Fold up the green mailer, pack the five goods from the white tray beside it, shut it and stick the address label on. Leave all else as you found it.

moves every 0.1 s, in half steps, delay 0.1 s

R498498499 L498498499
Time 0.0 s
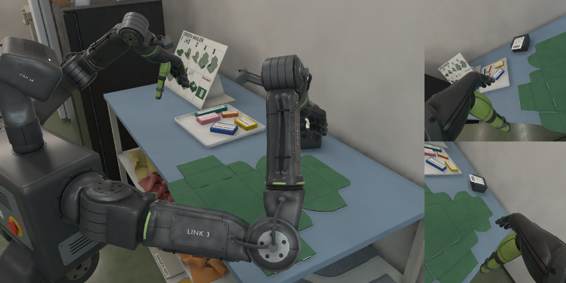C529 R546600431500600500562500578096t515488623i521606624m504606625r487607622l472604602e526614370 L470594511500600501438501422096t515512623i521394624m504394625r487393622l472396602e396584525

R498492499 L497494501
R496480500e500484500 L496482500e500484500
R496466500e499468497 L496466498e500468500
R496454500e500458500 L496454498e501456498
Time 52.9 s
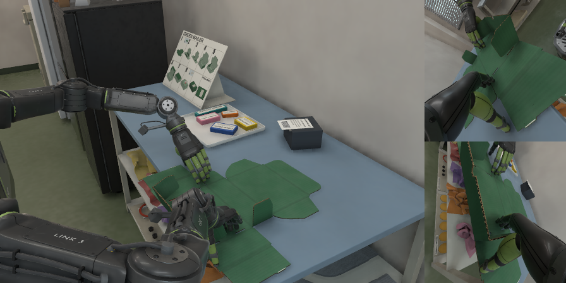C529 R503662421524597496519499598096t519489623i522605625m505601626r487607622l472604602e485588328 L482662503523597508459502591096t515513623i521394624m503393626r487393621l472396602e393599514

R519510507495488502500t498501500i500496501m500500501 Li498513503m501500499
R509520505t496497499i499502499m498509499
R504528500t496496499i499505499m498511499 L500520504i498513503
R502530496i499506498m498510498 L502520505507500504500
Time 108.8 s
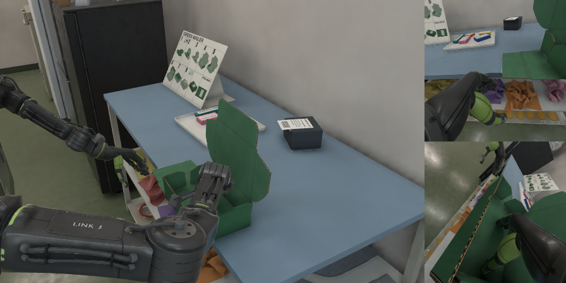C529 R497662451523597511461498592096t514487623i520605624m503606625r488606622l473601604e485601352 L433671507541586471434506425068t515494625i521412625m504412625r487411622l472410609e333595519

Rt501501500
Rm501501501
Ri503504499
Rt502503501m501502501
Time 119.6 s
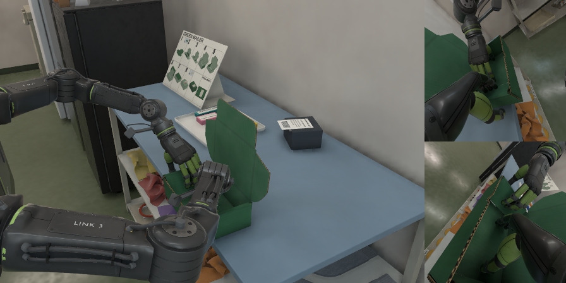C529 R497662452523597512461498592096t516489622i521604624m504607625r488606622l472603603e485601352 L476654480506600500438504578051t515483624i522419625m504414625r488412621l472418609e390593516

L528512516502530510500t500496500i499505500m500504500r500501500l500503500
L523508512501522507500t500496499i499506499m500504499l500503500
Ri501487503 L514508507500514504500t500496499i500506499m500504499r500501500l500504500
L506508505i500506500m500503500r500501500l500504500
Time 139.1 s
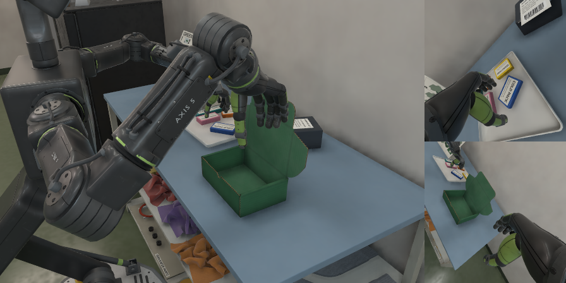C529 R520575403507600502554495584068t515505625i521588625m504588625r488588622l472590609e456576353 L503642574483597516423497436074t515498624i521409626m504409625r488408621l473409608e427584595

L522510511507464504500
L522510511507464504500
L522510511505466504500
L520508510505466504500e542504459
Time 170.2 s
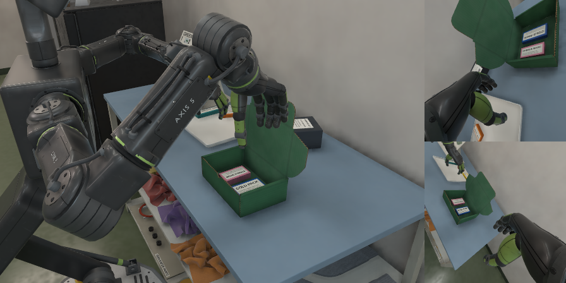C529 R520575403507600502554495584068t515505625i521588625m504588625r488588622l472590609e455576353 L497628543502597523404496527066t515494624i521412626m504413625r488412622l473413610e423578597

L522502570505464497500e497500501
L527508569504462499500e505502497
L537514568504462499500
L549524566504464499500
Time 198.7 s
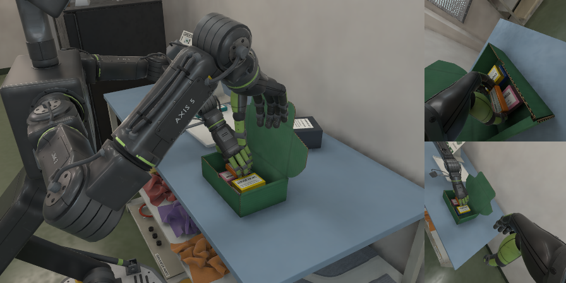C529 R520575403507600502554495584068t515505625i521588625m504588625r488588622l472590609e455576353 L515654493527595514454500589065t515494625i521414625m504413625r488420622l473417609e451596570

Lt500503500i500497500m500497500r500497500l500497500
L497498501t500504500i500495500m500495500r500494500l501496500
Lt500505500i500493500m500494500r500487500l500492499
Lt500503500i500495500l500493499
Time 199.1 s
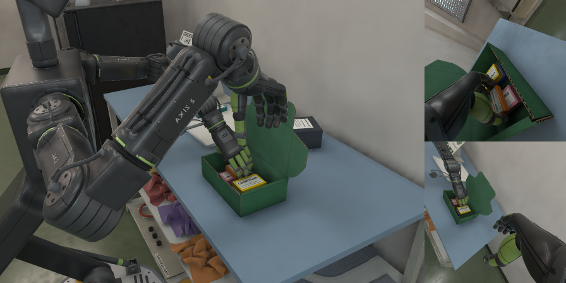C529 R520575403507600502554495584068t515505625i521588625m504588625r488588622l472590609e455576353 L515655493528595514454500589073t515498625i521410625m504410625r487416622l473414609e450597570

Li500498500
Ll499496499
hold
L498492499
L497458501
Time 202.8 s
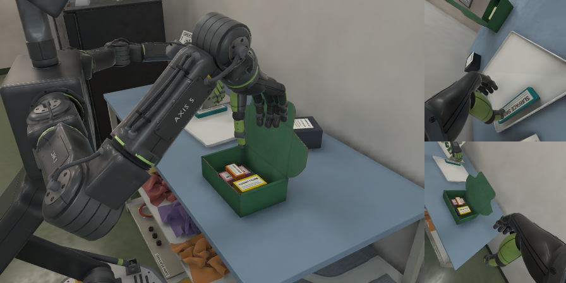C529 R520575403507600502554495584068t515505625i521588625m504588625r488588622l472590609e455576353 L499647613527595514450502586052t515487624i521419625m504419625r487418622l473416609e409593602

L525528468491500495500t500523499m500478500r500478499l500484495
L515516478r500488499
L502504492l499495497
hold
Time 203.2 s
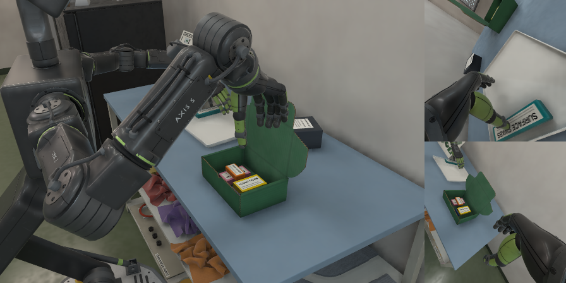C529 R520575403507600502554495584068t515505625i521588625m504588625r488588622l472590609e455576353 L504653608529595509450507586096t515511623i521395624m504395626r487394621l473399604e412596601

hold
hold
L500504500
L498508499
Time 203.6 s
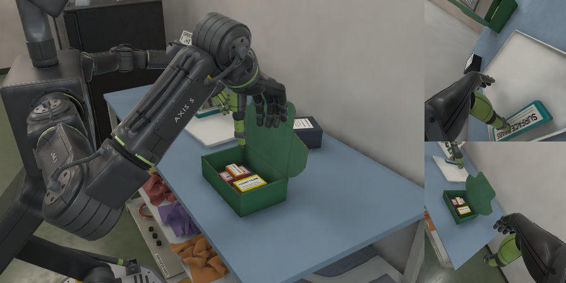C529 R520575403507600502554495584068t515505625i521588625m504588625r488588622l472590609e455576353 L504653608530595509450507586096t515512623i521395624m504394626r487393621l472399604e412596601

L498510499
L498508499
L498508499
L498510499
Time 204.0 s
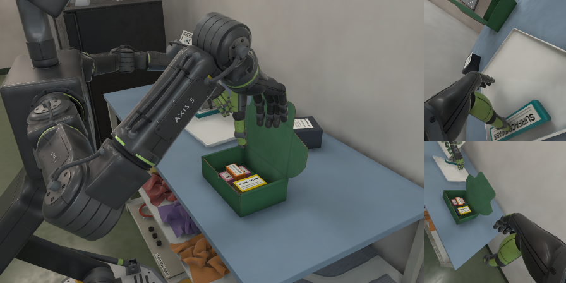C529 R520575403507600502554495584068t515505625i521588625m504588625r488588622l472590609e455576353 L504655608530595509450507586096t515512623i521395624m504394626r487393621l472399604e412597600

L498510499
L497498501
Lt501498501
hold
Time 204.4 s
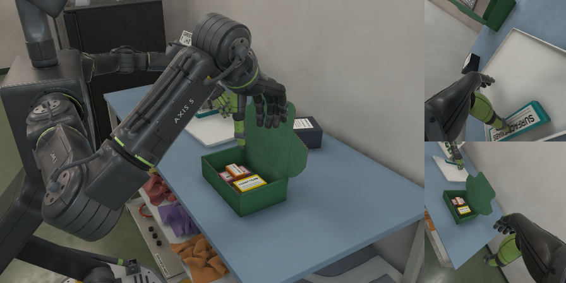C529 R520575403507600502554495584068t515505625i521588625m504588625r488588622l472590609e455576353 L504655608529595510450506586096t515513623i521395624m504394626r487393621l472399604e412597600

hold
hold
hold
L498502499
L499506497
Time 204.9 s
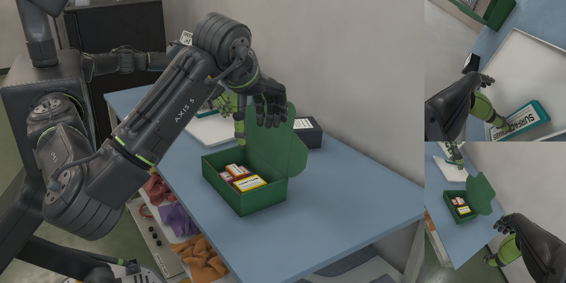C529 R520575403507600502554495584068t515505625i521588625m504588625r488588622l472590609e455576353 L504655608529595510450507586096t515512623i521395624m504394626r487393621l472399604e412597600

L504504489
L510504480
L514502475t502498501
L514498475t503496502
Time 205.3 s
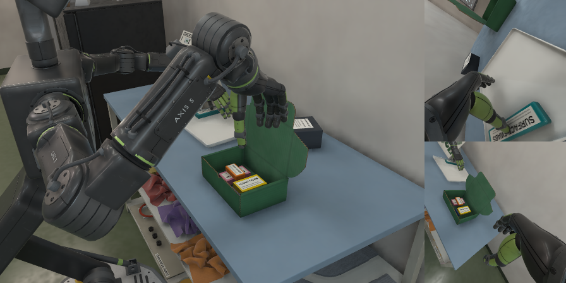C529 R520575403507600502554495584068t515505625i521588625m504588625r488588622l472590609e455576353 L505656605529595510450506586096t513515622i521395624m504394626r487393621l472399604e413598600

L507484483
L499472496t502491503i500505501m500505500r500506500l500506503
L485476521502500501500t500488502i500512501m500512500r500512500l500511505
L471490539504500501500t499485501i500514501r500512500l500511504
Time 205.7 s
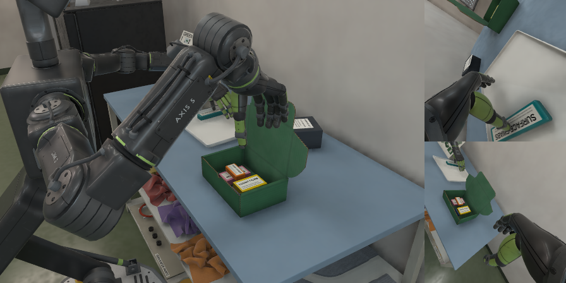C529 R520575403507600502554495584068t515505625i521588625m504588625r488588622l472590609e455576353 L507653603529595510450506586096t516509624i521398625m504397625r487397622l472402606e413596600

L464498547506500502500i500511500m500511500r500512500l500511502
L464502547505500504500t499492499i500511500m500512500r500512500l500506501
L473500540505500504500t500491500i500511500m500512500r500512500l500505500
L481500528t500489500i500510500m500512500r500511500l500505500
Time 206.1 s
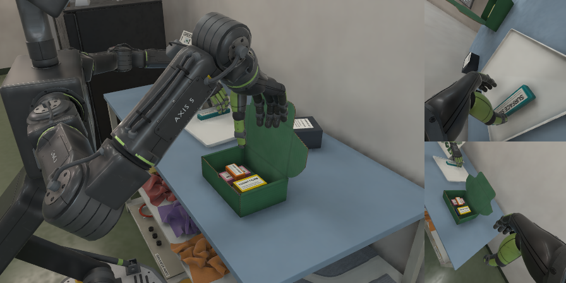C529 R520575403507600502554495584068t515505625i521588625m504588625r488588622l472590609e455576353 L499653613527595514450502586066t515494625i521414626m504413626r487413622l472415609e409596602

L489498513502500501500t500496500i501500500m500500499r500504500l500502500
L494498505502500501500t500490499i500503499m500501499r500504500l500502500
Lt500498500i500502500m500503500e500494500
L498498499t500497499i500504499m500503500
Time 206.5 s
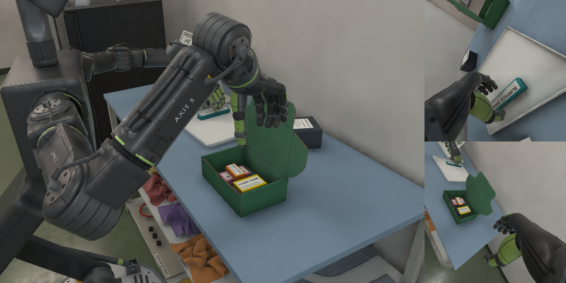C529 R520575403507600502554495584068t515505625i521588625m504588625r488588622l472590609e455576353 L498653616526595515450500586053t515486625i521419626m504417625r487420622l473418609e409596602

Lt501490499i500508500m500506500
L498502499t500501500i500501500m500501500
L499512497m500501500
L500524494i500496500
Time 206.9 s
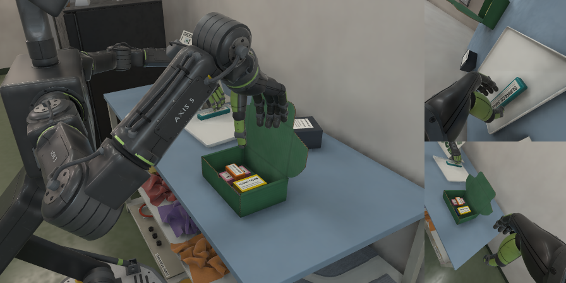C529 R520575403507600502554495584068t515505625i521588625m504588625r488588622l472590609e455576353 L498653616526595515450500586039t516478624i521426625m504423625r487422622l473419609e409595602

L500532494
L502530494501500498500
L501518496
L499504497
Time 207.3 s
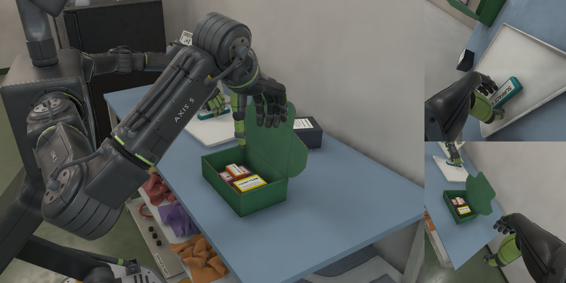C529 R520575403507600502554495584068t515505625i521588625m504588625r488588622l472590609e455576353 L498660614527595515450500586047t515484624i521422625m504422625r487422622l473419609e410598601

hold
Lt500494500i500504500m500505500r500505500l500505500
hold
Lr500505500l500505500
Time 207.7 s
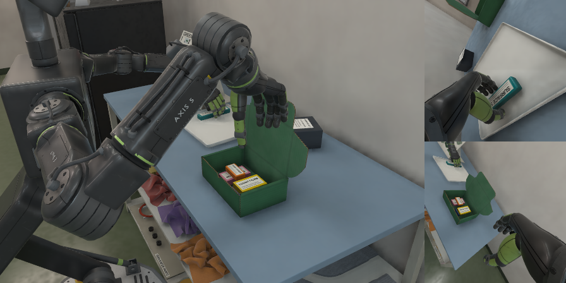C529 R520575403507600502554495584068t515505625i521588625m504588625r488588622l472590609e455576353 L498660614527595515450500586045t515483624i521423625m504423625r487423622l473420609e410598601

Lt500496500i500504500m500505500r500505500l500505500
Lt500496500i500504500r500505500l500505500
Lt500496500i500504500m500504500r500505500l500505500
Lt500499500i500504500m501500500r500505500l500505500
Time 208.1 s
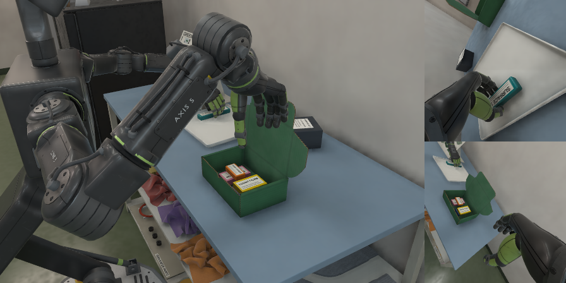C529 R520575403507600502554495584068t515505625i521588625m504588625r488588622l472590609e455576353 L498660614527595515450501586034t515477624i521427625m504430625r487430622l473427609e410598601

Lt500501500i500504500m500499500r500501500l500505500
Li501504500r500499500l500505500
Li501504500l500505500
Li500502500l500505500
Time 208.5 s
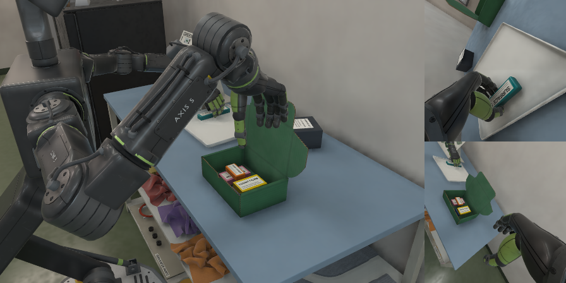C529 R520575403507600502554495584068t515505625i521588625m504588625r488588622l472590609e455576353 L498660614527595515450500586033t515478625i521430625m504429625r487432622l473433609e410598601

Lt501491498i500503499m500502499r500502500l500498500
L497498501t501483496i500506498m500504499r500503499
L497482501t502478494i500510497m500505498r500503499
L500462500t501484496i500509498m500504499r500503499
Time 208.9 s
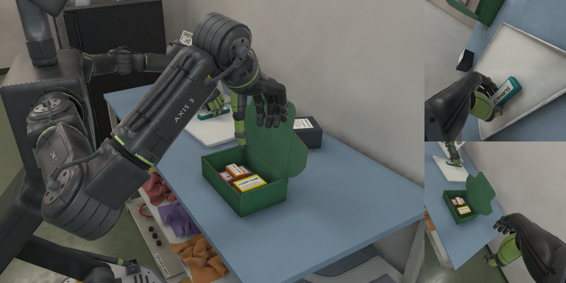C529 R520575403507600502554495584068t515505625i521588625m504588625r488588622l472590609e455576353 L498660614527595515450500586030t516475624i521431625m504430625r487432622l473434609e409598601

L500442500t500488497i499508498m500503499e495472509
L499436497e495470509
L498456499e498482506
Le499490502
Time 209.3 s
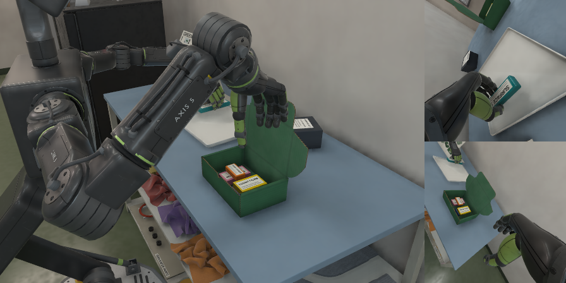C529 R520575403507600502554495584068t515505625i521588625m504588625r488588622l472590609e455576353 L498648614527595516450500586029t516475624i520431625m504431625r487432621l473433609e408593603

hold
hold
L502490454500486500500
L502482408502474501500
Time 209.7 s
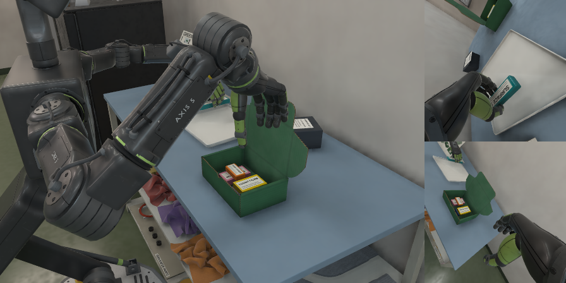C529 R520575403507600502554495584068t515505625i521588625m504588625r488588622l472590609e456576353 L498648614527595516448500586029t516475624i520431625m504431625r487432621l473433609e406592603

L500478385500470500500t499487497i500509498
L500478385498468499500t500485496i500510498m501504499
L502480385498468499500t500483496i500511498
L504482388498468499500t500482496m501505499
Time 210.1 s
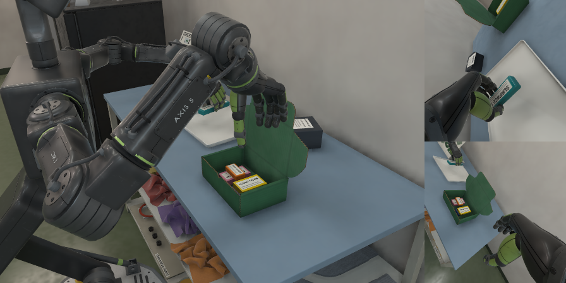C529 R519575403507600502554495584068t515505625i521588625m504588625r488588622l472590609e456576353 L499644590522595522430499572029t515475624i521431625m504431625r487432621l473433609e400588605

L504482388498468499500t500482495i500511497
L502482387498468499500
L502480387498468499500
L503480390500468500500e570502476
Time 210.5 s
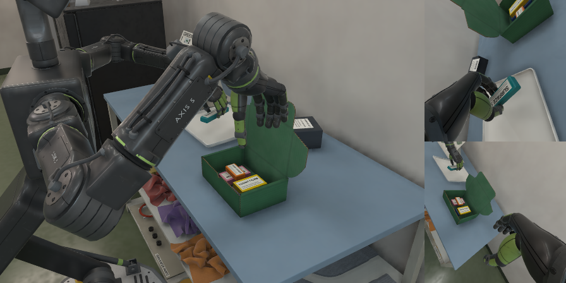C529 R520575403507600502554495584068t515505625i521588625m504588625r488588622l472590609e456576353 L500641566516595526416500554029t515475624i521431625m505430625r487433621l473433609e408587603

L503482390500468500500e584502466
L503482390500468500500e591502457
L503482390500468500500e599500445
L503482392500468500500
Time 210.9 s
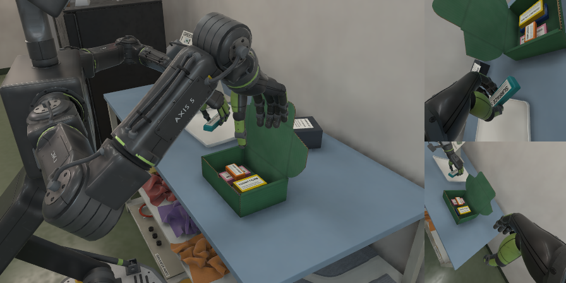C529 R520575403507600502554495584068t515505625i521588625m504588625r488588622l472590609e455576353 L501637543510595530405500532029t515475624i521431625m505430625r487434621l473433609e428587594

L501482391500468500500
L503480390500468500500
L509484392500468500500
L516490394500468500500t502483495m500506497r501501500e583494381
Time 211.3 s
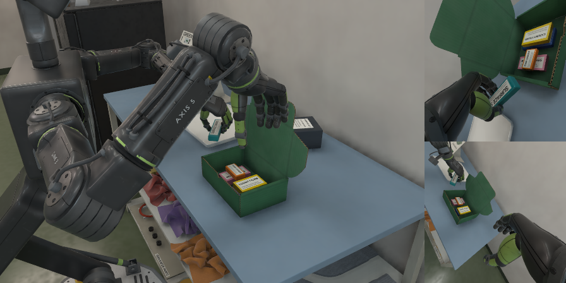C529 R520575403507600502554495584068t515505625i521588625m504588625r488588622l472590609e456576353 L502634519503595531400500509029t514475624i521431625m505430625r487434621l473433609e449588574

L530498398500468500500
L543504402500470500500
L553508405500472500500t502485497i499510498
L553510412500472500500t502483496i499511497m500506498
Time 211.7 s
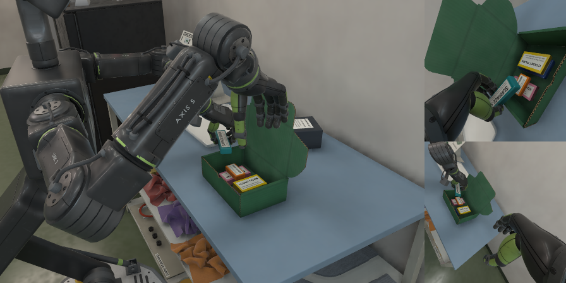C529 R520575403507600502554495584068t515505625i521588625m504588625r488588622l472590609e456576353 L509634500496595531401500488029t515475624i521431625m505430625r488434621l473433609e460588554

L544508428501478498500t502482495
L531506449499484497500t501482495
L516502476499492497500
Lt501485497i500510498m500505499
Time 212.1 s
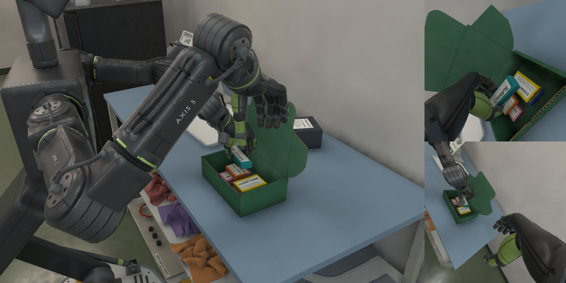C529 R520575403507600502554495584068t515505625i521588625m504588625r488588622l472590609e456576353 L519636483490595530405499470029t516475624i521431625m504431624r488434621l473433609e464590530

Lt501487497i500509498m500504499r500499501
Lt501488497i500508498
L498502499
L498524499r500501500e500504492
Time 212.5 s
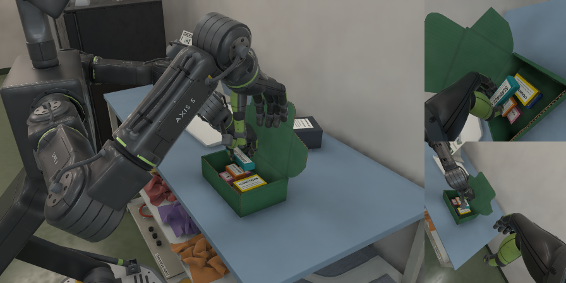C529 R520575403507600502554495584068t515505625i521588625m504588625r488588622l472590609e456576353 L519636483491595530405500470029t516475624i521431625m504430625r488434622l473433609e464590530

L497544501
L497544501
L497534501
L496526501
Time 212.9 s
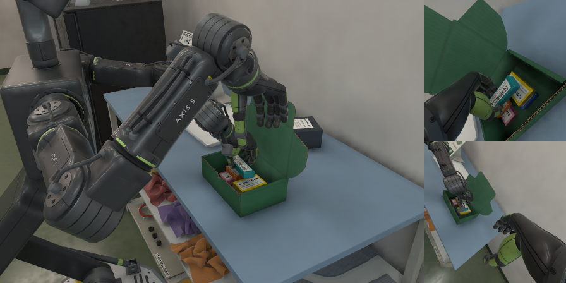C529 R520575403507600502554495584068t515505625i521588625m504588625r488588622l472590609e456576353 L519644483491595530404500470029t516475624i521431625m504430625r488434622l473433609e464593529

L496524501
L497518501
L497512501t500491498i500506499m500503499
L497506501t500497500i500502500m500501500
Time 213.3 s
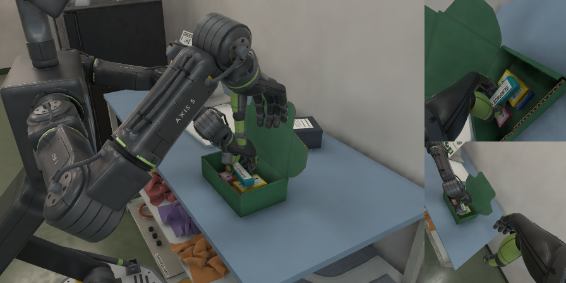C529 R520575403507600502554495584068t515505625i521588625m504588625r488588622l472590609e456576353 L519649483491595530404500470029t516475624i521431625m504431625r488434621l473433609e463596529

Lt500501500i500499500m500499500r500499500l500499500
L497500503t500503500i500497500m500496500r500496500l500496500
Lt500504500i500495500m500494500r500494501l500494500
Lm500496500
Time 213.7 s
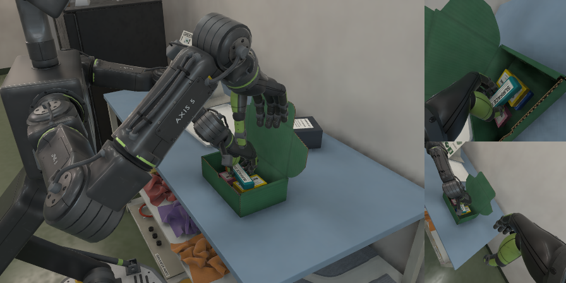C529 R520575403507600502554495584068t515505625i521588625m504588625r488588622l472590609e456576353 L519650483491595530404500471033t516478625i521429625m504429625r488434621l473432609e463596529

Lt500503500r500493500l500493500
hold
Ll500496500
Lt499501500
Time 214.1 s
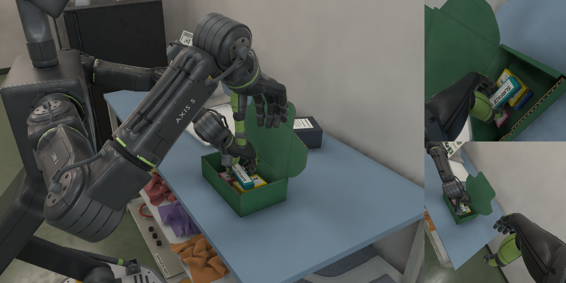C529 R520575403507600502554495584068t515505625i521588625m504588625r488588622l472590609e456576353 L519651483491595530404500470041t516481624i521425626m504425625r488425622l473423609e463596529

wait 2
L497492501
L497468501
L497442501
L499430502
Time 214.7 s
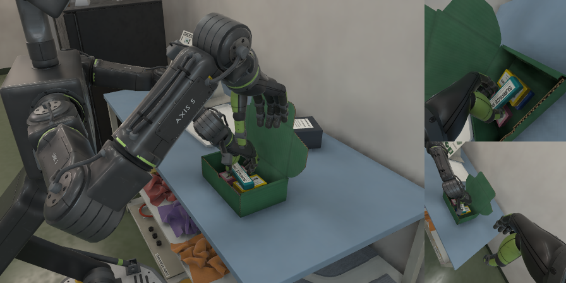C529 R520575403507600502554495584068t515505625i521588625m504588625r488588622l472590609e456576353 L519648483491595530404500470041t515482625i521425626m504425625r488424621l473423609e463595529

L499430502
L498442499
L497458501e504470493
L497478501e502484494
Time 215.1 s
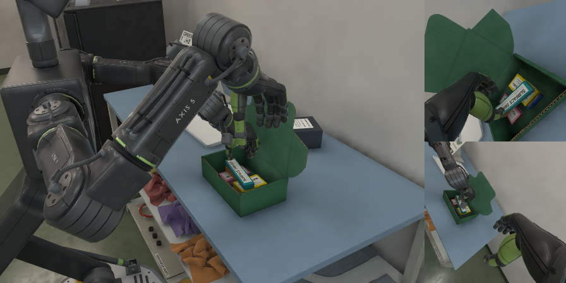C529 R520575403507600502554495584068t515505625i521588625m504588625r488588622l472590609e456576353 L519634483491595529404500470041t515482625i521425626m504425625r488424621l473423609e464589530

Le499496496
Re496498499 L497498501
hold
hold
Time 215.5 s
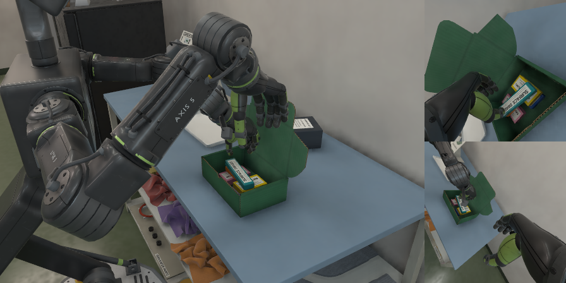C529 R520576403507600502554495584068t515505625i521588625m504588625r488588622l472590609e455576353 L519632483491595530404500470041t515482625i521425626m504425625r488424621l473422609e464587530

hold
hold
Re498498499 L497452501e502448494
R497500503 L499406502e499402496
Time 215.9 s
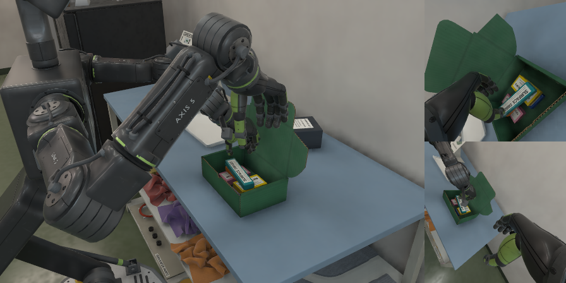C529 R520575403507600502554495584068t515505625i521588625m504588625r488588622l472590609e456576353 L519632483491595530404500470041t515482625i521425626m504425625r488424621l473422609e464587530

L499382502e495394490
R497500503 L497390501e490412486
L497408501e490436486
R499500504 L497434501e489452488
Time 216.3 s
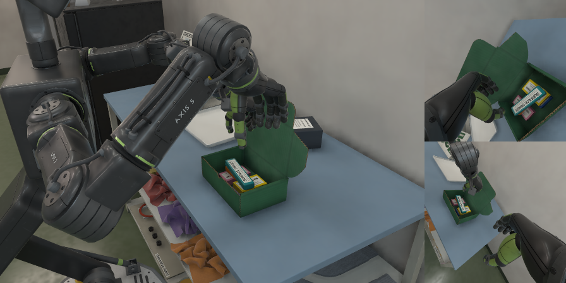C529 R520576403507600502554495584068t515505625i521588625m504588625r488588622l472590609e455576353 L519608483491595530404500470041t515482625i521425626m504425625r488424621l473422609e463564529

L497464501
hold
hold
hold
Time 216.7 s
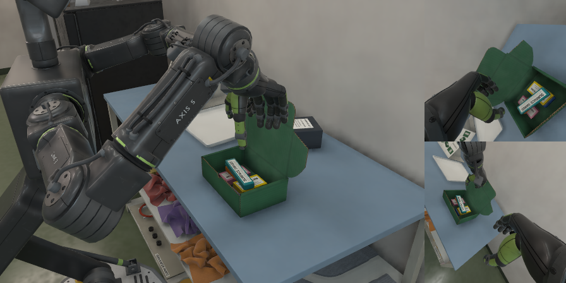C529 R520576403507600502554495584068t515505625i521588625m504588625r488588622l472590609e455576353 L519602483491595530404500470041t515482625i521425626m504425625r488424621l473422609e462560528

hold
L497498503
R495496503
L497498503
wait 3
B498494503
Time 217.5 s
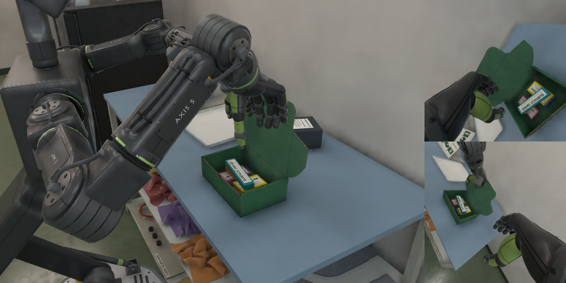C529 R520576404507600502554495584068t515505625i521588625m504588625r488588622l472590609e455576353 L519602483491595530404500470041t515482625i521425626m504425625r488424621l473422609e462560529

B494484507
B491473513
B488464517
B485456521
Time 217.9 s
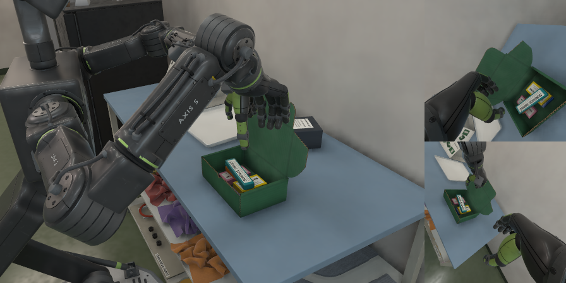C529 R521576401507600501552495585068t515505625i521588625m504588625r488588622l472590609e457576347 L519602480490595529405500468041t515482625i521425626m504425625r488424621l473422609e461560523

B483451523
B482448525
B482448525
B483450524
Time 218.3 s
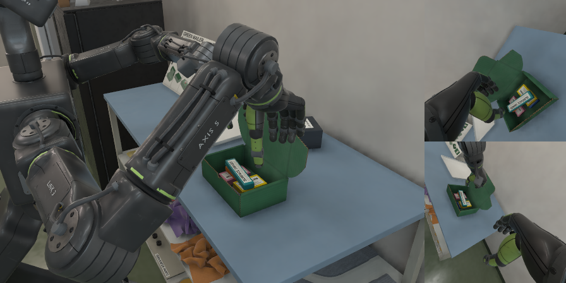C529 R526576385507600503545495589068t515505625i521588625m504588625r488588622l472590609e468576326 L518602464488595529408500461041t515482625i521425626m504425625r488424621l473422609e456560501

B485455521
B487462518
B490471514
B493481509
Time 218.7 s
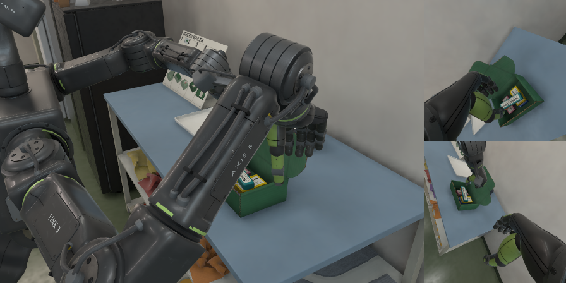C529 R531576374507600503540495592068t515505625i521588625m504588625r488588622l472590609e476576313 L518602452486595528410500456041t515482625i521425626m504425625r488424621l473422609e454560488

hold
hold
hold
hold
